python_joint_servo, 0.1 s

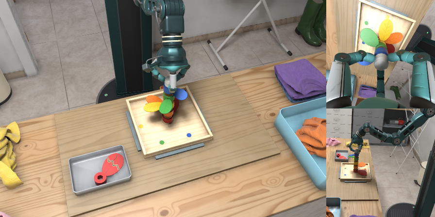R joints -9 34 83 -9 -78 -167, 614 69 234, 0 0 -100, -100 9 0, 31, tips 0 -23 137, 23 13 136, -20 12 137. Torso joints 827. Camera 1278 -95 966, -61 13 -78, 18 98 3
arm.servo_j([-0.161, 0.592, 1.448, -0.163, -1.357, -2.918])
arm.gripper.move(0.031)
arm.move_thumb(0.000, -0.023, 0.137)
arm.move_index(0.023, 0.013, 0.136)
arm.move_middle(-0.020, 0.012, 0.137)
torso.move(0.827)

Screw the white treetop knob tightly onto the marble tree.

arm.servo_j([-0.205, 0.618, 1.397, -0.381, -1.421, -2.597])
arm.gripper.move(0.013)
arm.move_thumb(0.000, -0.019, 0.133)
arm.move_index(0.014, 0.008, 0.131)
arm.move_middle(-0.011, 0.007, 0.131)
